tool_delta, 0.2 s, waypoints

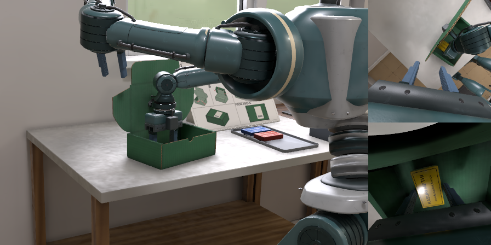R -49 442 1452, 0 100 0, 71 0 71, 66. L -189 201 1406, 13 95 28, 92 -1 -40, 50. Base. Camera 465, 1 23 97, 100 -3 0

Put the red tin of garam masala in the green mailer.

R499501454
